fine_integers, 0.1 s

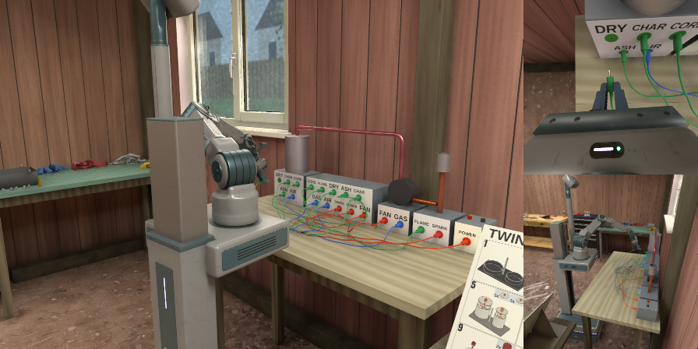R 616 401 119, 51 -4 -86, -7 -100 1, 12. Base. Camera -765 -890 522, 71 67 -19, 68 -73 -2
61633,40111,11901,30023,-989,8266,1163,0,0,0

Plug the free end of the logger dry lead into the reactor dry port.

62988,39934,11650,29997,-1538,8241,759,-15,0,-2
